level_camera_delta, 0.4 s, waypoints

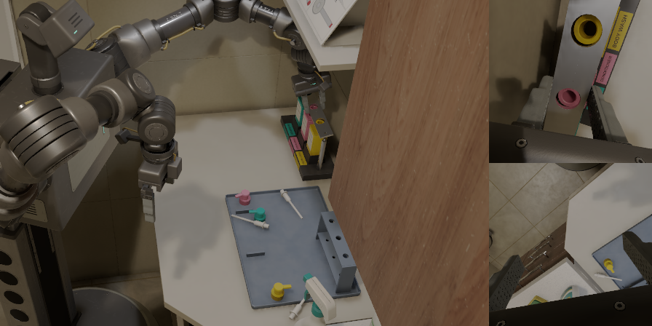R -122 958 941, 0 100 0, 24 0 97, 110. L 285 1146 1540, 23 97 5, -95 24 -18, 39. Base. Camera 1327, 4 67 74, 100 -6 0

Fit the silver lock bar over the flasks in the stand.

R500500499 L502503500497499522461 B500500500
